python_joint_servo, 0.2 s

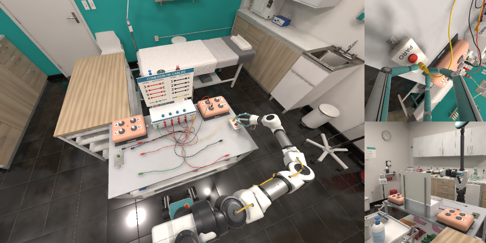R joints 100 89 -113 63 -36 51 109, 599 -659 74, 64 28 -71, 67 24 70, 26, tips 0 -26 199, 9 13 201, -8 14 201. Torso joints 264. Base. Camera 139 -29 976, 53 -14 -84, -27 -96 0
arm.servo_j([1.752, 1.554, -1.978, 1.099, -0.631, 0.886, 1.901])
arm.gripper.move(0.026)
arm.move_thumb(0.000, -0.026, 0.199)
arm.move_index(0.009, 0.013, 0.201)
arm.move_middle(-0.008, 0.014, 0.201)
torso.move(0.264)
base.move(0.000, 0.000, 0.000)

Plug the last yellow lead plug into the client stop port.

arm.servo_j([1.767, 1.550, -1.963, 1.093, -0.671, 0.909, 1.934])
arm.gripper.move(0.025)
arm.move_thumb(0.000, -0.027, 0.199)
arm.move_index(0.010, 0.012, 0.201)
arm.move_middle(-0.008, 0.012, 0.201)
